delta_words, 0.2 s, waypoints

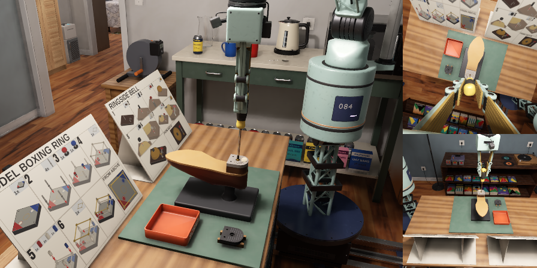R 109 343 911, 0 100 0, 19 0 98, 32. Base. Camera 1505, 0 43 90, 100 -1 0

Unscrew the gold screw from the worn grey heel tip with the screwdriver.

R right 1 down 3 away 1 ccw 21 close 32 B500500500
